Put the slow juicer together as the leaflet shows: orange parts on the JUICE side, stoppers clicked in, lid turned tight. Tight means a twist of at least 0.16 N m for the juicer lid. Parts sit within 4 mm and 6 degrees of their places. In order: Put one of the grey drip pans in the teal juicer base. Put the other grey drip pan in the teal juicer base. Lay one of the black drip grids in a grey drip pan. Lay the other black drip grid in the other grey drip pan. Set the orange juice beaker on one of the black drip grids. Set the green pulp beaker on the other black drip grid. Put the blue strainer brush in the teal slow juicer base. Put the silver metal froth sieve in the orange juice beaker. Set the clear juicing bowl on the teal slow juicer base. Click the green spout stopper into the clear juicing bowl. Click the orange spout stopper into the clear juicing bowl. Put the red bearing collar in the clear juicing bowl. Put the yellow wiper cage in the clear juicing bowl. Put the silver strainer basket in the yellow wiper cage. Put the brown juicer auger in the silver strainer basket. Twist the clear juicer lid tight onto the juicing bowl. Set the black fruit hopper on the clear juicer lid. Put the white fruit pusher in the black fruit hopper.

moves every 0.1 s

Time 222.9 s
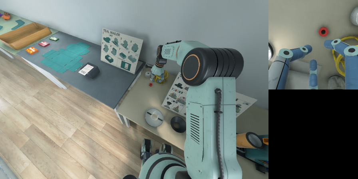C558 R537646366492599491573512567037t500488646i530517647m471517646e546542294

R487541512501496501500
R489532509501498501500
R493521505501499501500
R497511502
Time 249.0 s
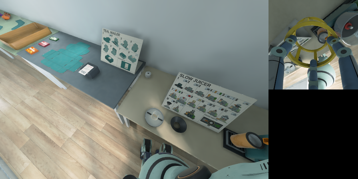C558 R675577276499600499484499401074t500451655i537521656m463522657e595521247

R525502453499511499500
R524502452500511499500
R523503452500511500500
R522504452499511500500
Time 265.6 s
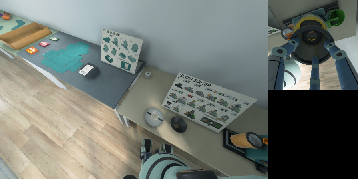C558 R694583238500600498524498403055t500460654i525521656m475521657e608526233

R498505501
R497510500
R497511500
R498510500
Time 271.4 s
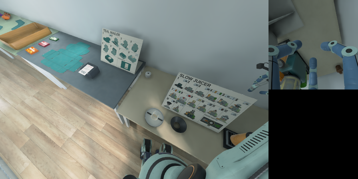C558 R673607319506600501598494517041t500466645i522513645m478513645e601537267

R496523515501492500500t500502502i505503502m495503502
R497513509501495500500t500501500i499500500m501500500
Rt500498501i506504502m494504502
hold
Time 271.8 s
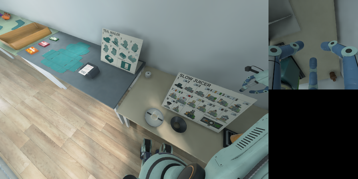C558 R672614324506600502597493525040t500469646i523513645m477513645e601539269

hold
hold
B500499500
B499497500
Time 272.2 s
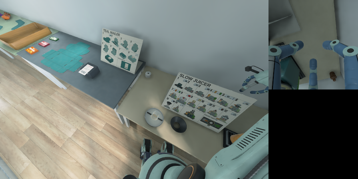C558 R672614324507600502597493525046t500468646i527516646m473515646e601539269

B498494500
B498491500
B497488500
R501501500 B496485500
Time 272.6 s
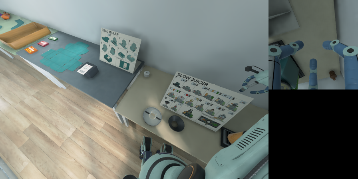C558 R672614324507600502597493525046t500468646i527516646m473515646e600539269

B496483500
B495480500
B494477500
B494474500
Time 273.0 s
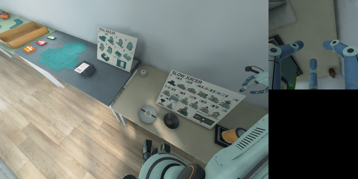C558 R672614324507600502597493525046t500468646i527516646m473515646e600539270

B494472500
B493470500
B492469500
B492468500
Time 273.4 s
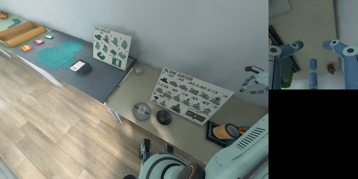C558 R672614324507600502597493525046t500468646i527516646m473515646e599539270

B491465501
B491464501
B491463500
B491462500
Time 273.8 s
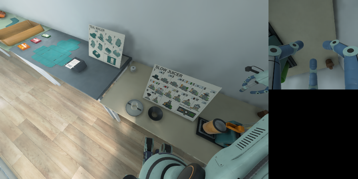C558 R672614324507600502597493525046t500468646i527516646m473515646e599539270

B490462500
B490461500
B490461500
B491461500
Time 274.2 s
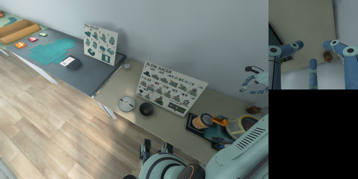C558 R672614324507600502597493525046t500468646i527516646m473515646e599539270

B491461500
B491462500
B490464500
B491464500
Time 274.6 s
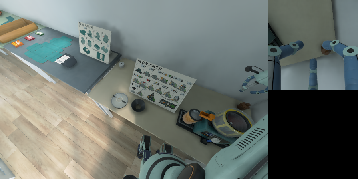C558 R672614324507600502597493525046t500468646i527516646m473515646e599539270

B491465500
B492466500
B492468501
B493471501
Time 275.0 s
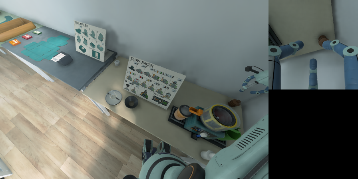C558 R672614324506600502597493525046t500468646i527516646m473515646e599539270

B493473500
B494475500
B494477500
B495479500
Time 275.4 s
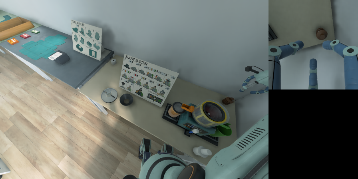C558 R672614324506600502597493525046t500468646i527516646m473515646e600539270

B496482500
B496485500
B497488500
B498491500
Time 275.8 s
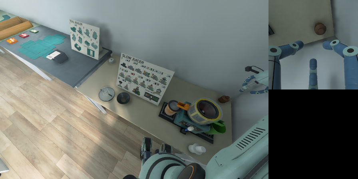C558 R672614324506600502597493525046t500468646i527516646m473515646e600539269

B498494500
hold
hold
hold
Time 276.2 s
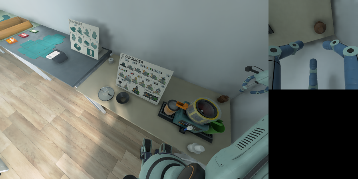C558 R672614324507600502597493525046t500468646i527516646m473515646e601539269

hold
hold
R500501500
R502506502
